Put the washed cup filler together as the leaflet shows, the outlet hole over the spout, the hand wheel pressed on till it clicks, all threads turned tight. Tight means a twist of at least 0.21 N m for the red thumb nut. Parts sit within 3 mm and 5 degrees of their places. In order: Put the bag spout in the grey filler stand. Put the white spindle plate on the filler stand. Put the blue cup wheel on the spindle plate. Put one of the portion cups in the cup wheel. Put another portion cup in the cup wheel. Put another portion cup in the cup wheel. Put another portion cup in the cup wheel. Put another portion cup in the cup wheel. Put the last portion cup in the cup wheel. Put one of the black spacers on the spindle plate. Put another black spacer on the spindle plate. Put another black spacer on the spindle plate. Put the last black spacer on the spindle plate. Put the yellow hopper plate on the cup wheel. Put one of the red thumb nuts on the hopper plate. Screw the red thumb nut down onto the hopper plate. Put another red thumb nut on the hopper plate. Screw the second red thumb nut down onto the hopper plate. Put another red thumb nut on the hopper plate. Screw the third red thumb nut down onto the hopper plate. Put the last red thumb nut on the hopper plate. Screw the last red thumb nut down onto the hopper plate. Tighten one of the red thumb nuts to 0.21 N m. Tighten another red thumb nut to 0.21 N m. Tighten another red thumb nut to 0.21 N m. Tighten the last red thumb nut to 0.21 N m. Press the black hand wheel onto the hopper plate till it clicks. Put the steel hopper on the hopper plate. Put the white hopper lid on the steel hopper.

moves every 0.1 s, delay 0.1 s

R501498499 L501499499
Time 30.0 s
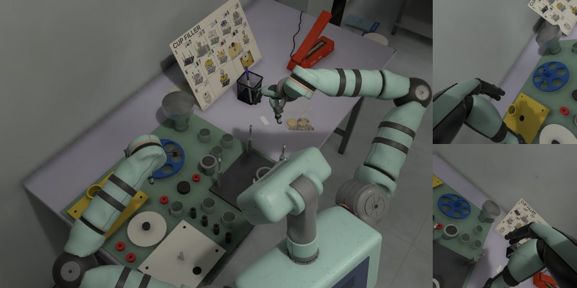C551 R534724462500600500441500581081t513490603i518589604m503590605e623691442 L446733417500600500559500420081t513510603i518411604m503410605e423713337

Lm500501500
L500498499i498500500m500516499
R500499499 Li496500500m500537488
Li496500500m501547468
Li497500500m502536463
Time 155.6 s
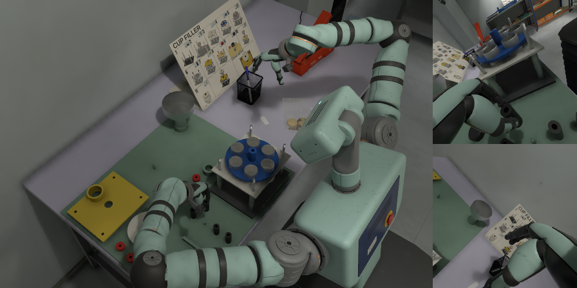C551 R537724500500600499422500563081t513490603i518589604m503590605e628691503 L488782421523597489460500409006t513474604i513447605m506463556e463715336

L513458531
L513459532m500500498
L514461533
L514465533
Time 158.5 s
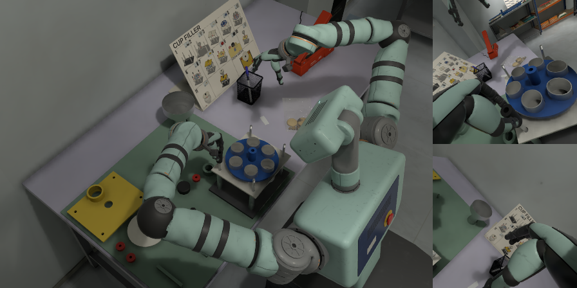C551 R537725500500600499422500563081t513490603i518589604m503590605e628691504 L498760449523597488460499409006t513474604i513447605m506463553e465705363

L500499499
hold
hold
L500497499
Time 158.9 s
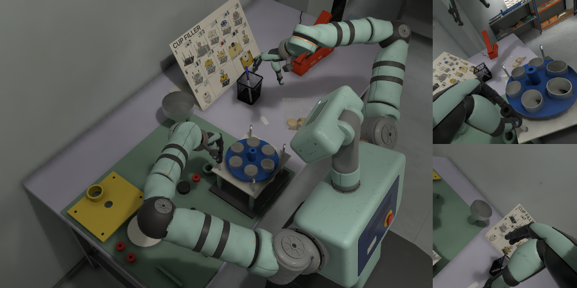C551 R537725500500600499422500563081t513490603i518589604m503590605e628691504 L498760450523597488460499409006t513474604i513447605m506463553e465705363

L500496499
L500497498
L500499497
L501500498
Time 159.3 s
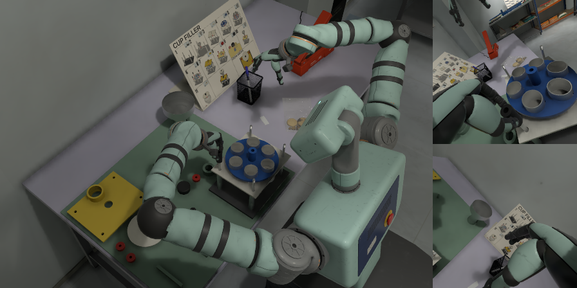C551 R538725500500600499422500563081t513490603i518589604m503590605e628691504 L498760449523597488460499409006t513474604i513447605m506463553e465705363

L502500499
L501499500
L500499500
L500500500
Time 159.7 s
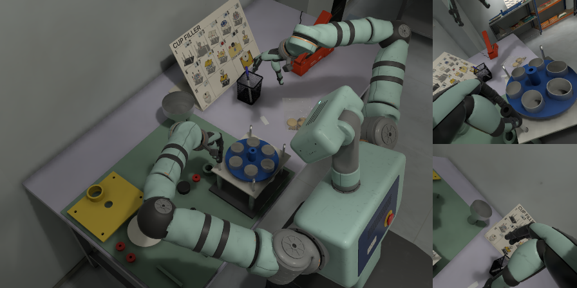C551 R538724500500600499422500563081t513490603i518589604m503590605e628691504 L498760450523597488460499409006t513474604i513447605m506463553e465705363

L499500499
hold
L500499498
L501501498
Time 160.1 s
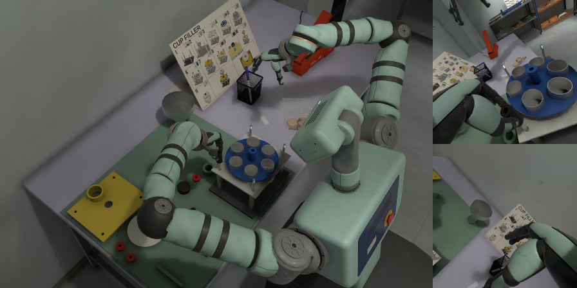C551 R537725500500600499422500563081t513490603i518589604m503590605e628691504 L498761450523597488459499409006t513474604i513447605m506463553e465705363

L501503498
L501504499
L501504499
L501504499
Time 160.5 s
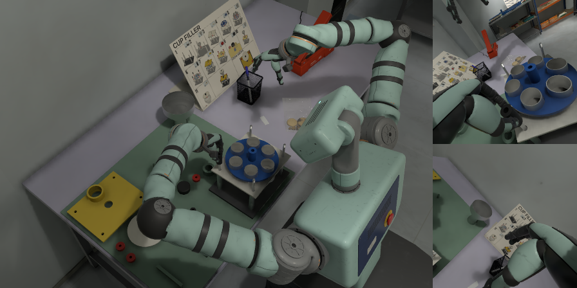C551 R537725500500600499422500563081t513490603i518589604m503590605e628691504 L498762450523597488459499409006t513474604i513447605m506463553e465706363

L500504499
L500503499
L500503499
L501504499
